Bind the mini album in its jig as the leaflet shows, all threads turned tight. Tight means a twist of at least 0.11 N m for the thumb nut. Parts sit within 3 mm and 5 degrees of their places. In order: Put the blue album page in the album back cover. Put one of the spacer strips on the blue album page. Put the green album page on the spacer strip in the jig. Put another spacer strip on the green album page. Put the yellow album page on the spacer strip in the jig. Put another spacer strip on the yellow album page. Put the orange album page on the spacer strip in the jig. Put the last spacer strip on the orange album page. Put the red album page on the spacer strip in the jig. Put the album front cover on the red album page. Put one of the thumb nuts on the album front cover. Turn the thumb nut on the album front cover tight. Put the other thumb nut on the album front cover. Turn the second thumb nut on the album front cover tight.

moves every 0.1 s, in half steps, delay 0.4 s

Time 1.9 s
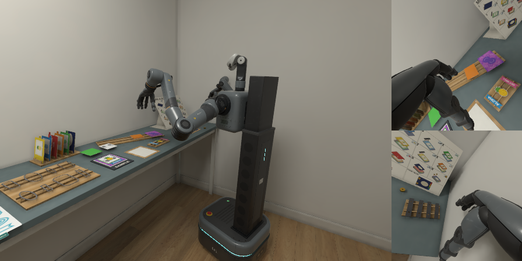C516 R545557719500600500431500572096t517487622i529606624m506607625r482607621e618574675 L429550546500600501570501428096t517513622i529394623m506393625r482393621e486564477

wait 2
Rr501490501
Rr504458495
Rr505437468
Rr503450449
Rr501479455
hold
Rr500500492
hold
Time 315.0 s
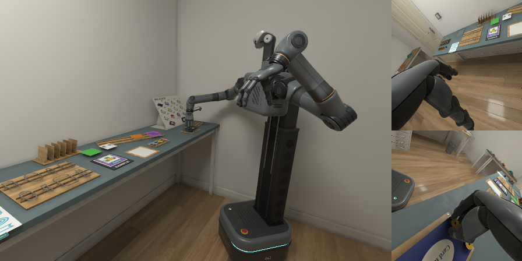C516 R492606645499600501490501400016t517530624i525563625m506562625r487540567e576537676 L554521422499600500597501525096t517513622i529394623m506393625r482393621e642535437

R503506503501586499500t506527489i499484494m500489495r500500497
R504504501501596499500t506522492i499485495m500491497r500500497
R504504501500594500500t505519493i499487495m500493497r500500497
R504504499499588501500t504516495i499488496m500495498e562518491
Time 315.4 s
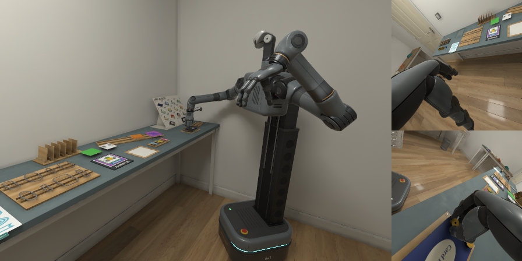C516 R492606645500600500473500404011t515533623i525562625m506559623r487540564e582536677 L554521422499600500597500525096t517513622i529394623m506393625r482393621e642535437

R503504497499586501500t503514496i499489497m500496499r500501497
R501502496500590503500t503513496i499490497
R500504497501594501500t503513496m500496498
R499504496500600500500t503512496m500497498r500501499
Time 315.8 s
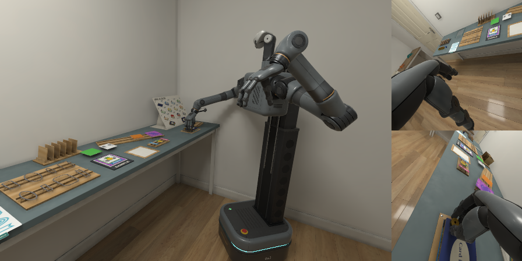C516 R492606645501600501419501442012t516533623i525563625m506559623r487540560e595533678 L555521422499600500597501525096t517513622i529394623m506393625r482393621e642535438

R499504496500606500500
R499504496500608500500t504516495i499489497m500495498r500501499
R499504496500608500500t505521493i499488496m500493497
R497504497501608499500t505522492i499487496r500501500
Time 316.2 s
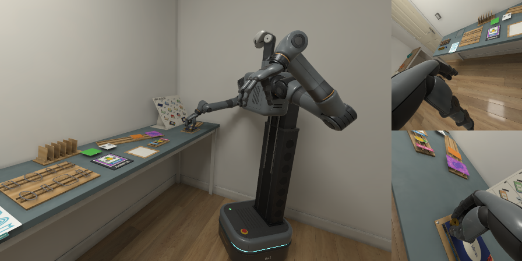C516 R493606645500600501400500505013t516532623i525562625m506559624r487541557e604555665 L555521422499600500597501525096t517513622i529394623m506393625r482393621e642535438

R497504497501602499500e422554420
R497504497501584499500t505521493
R499504499500558497500
R499504499500530497500t505519494i499488496m500495498
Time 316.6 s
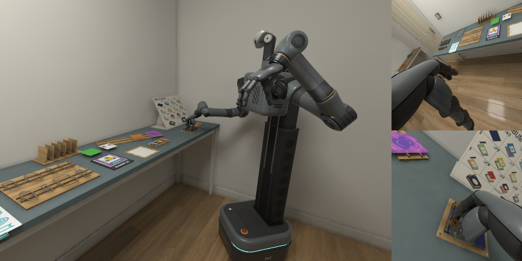C516 R493606645499600500427499568012t516531623i525561625m506559623r486542556e598570651 L554521422499600500597501525096t517513622i529394623m506393625r482393621e642535438

Rt505518494i499489496m500496498
Rt504517495m500496499
Rt504516495i499490497
R499502499t502509497i499494498m500498499
